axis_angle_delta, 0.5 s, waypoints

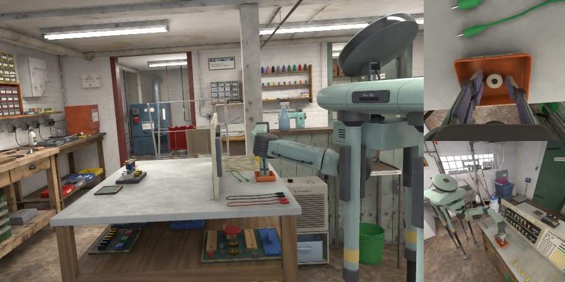R 840 13 889, 0 0 -100, 87 -49 0, 45. Base. Camera -664 899 1316, 92 -37 -13, -38 -92 -6

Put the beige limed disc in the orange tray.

position: -1.6 -1.2 9.0
base: 0.0 0.0 0.0
